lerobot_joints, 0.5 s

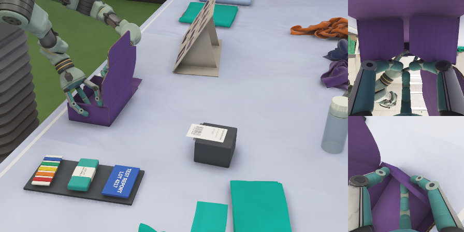R joints 104 7 -137 111 -154 87 96, 544 -112 854, 61 -27 -75, -78 -6 -62, 33, tips 0 -47 148, 11 13 150, -9 1 145. L joints 62 39 -77 75 -58 67 14, 540 79 883, -4 -92 -38, 87 15 -46, 14, tips 0 15 133, 13 -7 133, -13 -7 132. Torso joints 347. Base. Camera 1157 -1378 1656, -21 83 -51, 97 26 3
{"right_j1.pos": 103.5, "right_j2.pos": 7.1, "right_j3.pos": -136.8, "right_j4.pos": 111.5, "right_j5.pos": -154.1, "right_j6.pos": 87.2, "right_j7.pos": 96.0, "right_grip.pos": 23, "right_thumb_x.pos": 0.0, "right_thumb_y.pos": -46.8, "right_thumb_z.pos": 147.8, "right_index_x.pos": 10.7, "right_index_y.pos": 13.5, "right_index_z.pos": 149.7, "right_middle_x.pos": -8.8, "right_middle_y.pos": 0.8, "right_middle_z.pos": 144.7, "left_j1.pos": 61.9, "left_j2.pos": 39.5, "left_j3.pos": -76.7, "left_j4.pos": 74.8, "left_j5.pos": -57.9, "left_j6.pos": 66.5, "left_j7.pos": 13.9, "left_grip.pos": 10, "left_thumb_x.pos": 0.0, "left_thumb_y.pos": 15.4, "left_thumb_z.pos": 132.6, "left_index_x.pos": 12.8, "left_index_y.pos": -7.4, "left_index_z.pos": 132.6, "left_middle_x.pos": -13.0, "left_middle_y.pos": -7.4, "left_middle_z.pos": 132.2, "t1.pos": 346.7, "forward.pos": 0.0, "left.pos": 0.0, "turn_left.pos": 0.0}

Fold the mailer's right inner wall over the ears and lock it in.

{"right_j1.pos": 103.3, "right_j2.pos": 7.2, "right_j3.pos": -136.8, "right_j4.pos": 111.2, "right_j5.pos": -153.6, "right_j6.pos": 87.0, "right_j7.pos": 95.8, "right_grip.pos": 9, "right_thumb_x.pos": 0.0, "right_thumb_y.pos": -12.4, "right_thumb_z.pos": 137.7, "right_index_x.pos": -7.2, "right_index_y.pos": 5.8, "right_index_z.pos": 139.8, "right_middle_x.pos": 3.3, "right_middle_y.pos": -0.8, "right_middle_z.pos": 138.8, "left_j1.pos": 60.8, "left_j2.pos": 39.1, "left_j3.pos": -76.5, "left_j4.pos": 73.9, "left_j5.pos": -57.6, "left_j6.pos": 66.6, "left_j7.pos": 12.4, "left_grip.pos": 15, "left_thumb_x.pos": 0.0, "left_thumb_y.pos": 16.9, "left_thumb_z.pos": 132.9, "left_index_x.pos": 22.6, "left_index_y.pos": -3.7, "left_index_z.pos": 134.7, "left_middle_x.pos": -13.2, "left_middle_y.pos": -7.6, "left_middle_z.pos": 132.4, "t1.pos": 346.3, "forward.pos": 0.0, "left.pos": 0.0, "turn_left.pos": 0.0}
